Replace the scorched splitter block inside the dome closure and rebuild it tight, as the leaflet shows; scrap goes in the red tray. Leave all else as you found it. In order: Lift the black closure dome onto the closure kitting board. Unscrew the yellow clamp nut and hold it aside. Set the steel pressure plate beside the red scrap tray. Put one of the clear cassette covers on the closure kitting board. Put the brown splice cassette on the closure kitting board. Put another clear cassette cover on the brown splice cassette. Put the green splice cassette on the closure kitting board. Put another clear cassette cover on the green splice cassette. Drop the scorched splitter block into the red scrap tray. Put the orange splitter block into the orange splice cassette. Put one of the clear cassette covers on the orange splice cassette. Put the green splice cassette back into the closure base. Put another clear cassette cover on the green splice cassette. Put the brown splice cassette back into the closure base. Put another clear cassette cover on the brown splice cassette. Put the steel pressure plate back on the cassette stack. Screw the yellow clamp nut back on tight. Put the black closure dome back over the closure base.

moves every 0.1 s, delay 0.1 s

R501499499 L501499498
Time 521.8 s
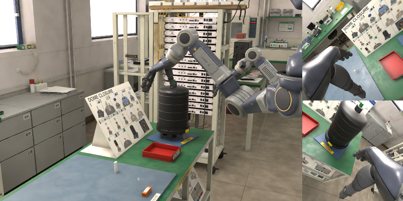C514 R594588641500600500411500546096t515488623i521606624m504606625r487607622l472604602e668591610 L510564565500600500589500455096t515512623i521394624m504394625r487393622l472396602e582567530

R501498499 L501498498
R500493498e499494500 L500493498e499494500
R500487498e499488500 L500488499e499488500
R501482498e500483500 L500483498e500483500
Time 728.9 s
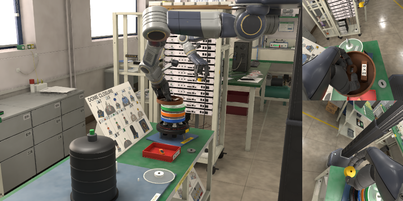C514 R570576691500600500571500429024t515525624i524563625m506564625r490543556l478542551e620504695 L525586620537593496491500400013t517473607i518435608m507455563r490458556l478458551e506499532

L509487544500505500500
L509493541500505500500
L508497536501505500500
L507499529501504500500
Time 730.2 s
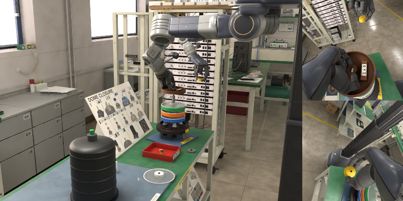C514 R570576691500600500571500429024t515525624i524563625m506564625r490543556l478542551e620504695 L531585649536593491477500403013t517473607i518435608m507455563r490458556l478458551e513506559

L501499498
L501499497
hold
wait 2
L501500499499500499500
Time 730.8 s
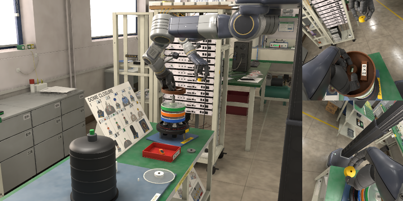C514 R570576691500600500571500429024t515525624i524563625m506564625r490543556l478542551e620504695 L531585649536593491477500403013t517473607i518435608m507455563r490458556l478458551e513505558

L500502499498499498500
L501503499499499498500
L501504499
L501505499
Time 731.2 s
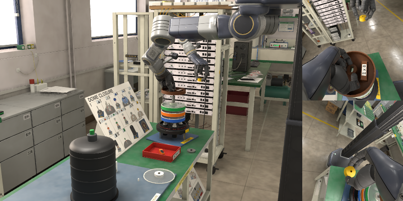C514 R570576691500600500571500429024t515525624i524563625m506564625r490543556l478542551e620504695 L531586649539592490478499402013t517473607i518435608m507455563r490458556l478458551e514507559

L501505498
L501504498
L500504498
L500505498
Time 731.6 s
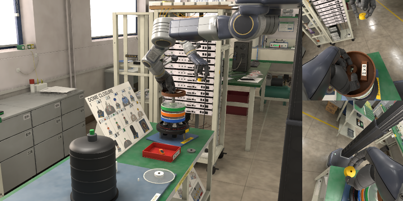C514 R570576691500600500571500429024t515525624i524563625m506564625r490543556l478542551e620504695 L531589649539592490478499402013t517473607i518435608m507455563r490458556l478458551e514509560

L500505498
L501504498
hold
hold
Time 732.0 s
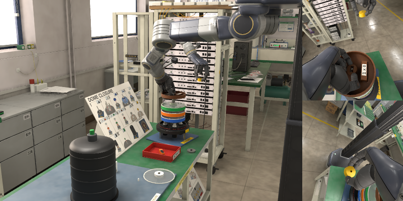C514 R570576691500600500571500429024t515525624i524563625m506564625r490543556l478542551e620504695 L531591649539592490478499402013t517473607i518435608m507455563r490458556l478458551e514511560

L501501499
L501509499
L501516498
L501517498
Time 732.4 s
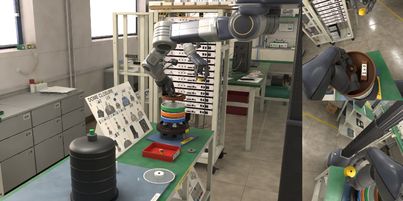C514 R570576691500600500571500429024t515525624i524563625m506564625r490543556l478542551e620504695 L531595649539592490478499402013t517473607i518435608m507455563r490458556l478458551e515514561

L500513499
L501507498
L501501498
hold
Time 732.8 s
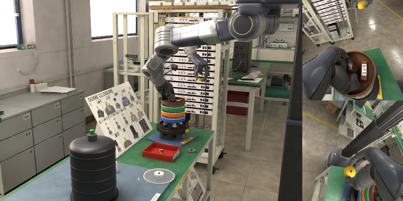C514 R570576691500600500571500429024t515525624i524563625m506564625r490543556l478542551e620504695 L531599649539592490478499402013t518473607i518435608m507455563r490458556l478458551e517516562

hold
Lt500496499i500505498
Lt501500500i500501500
Lt500502500i500499500
Lt499503500i500497500
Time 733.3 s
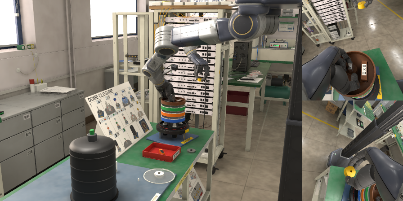C514 R570576691500600500571500429024t515525624i524563625m506564625r490543556l478542551e620504695 L531599649539592490478499402015t518474607i518434608m507455563r490458556l478458551e516516562

Lt499504501i500496500
Lt499507500i499492500m500501503r500501502l500501501
Li499492499m500501507r501503503l500500503
Lm500502507r500501506l500501504
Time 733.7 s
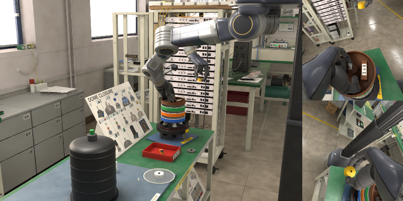C514 R570576691500600500571500429024t515525624i524563625m506564625r490543556l478542551e620504695 L531599649539592490478499402025t517481607i517426608m507456566r490459558l478459552e517516562

Li499498500m500500506r500500504l501503504
Lm500500505r500501503l501502505
L500495498r500500502
L500488498r500500502
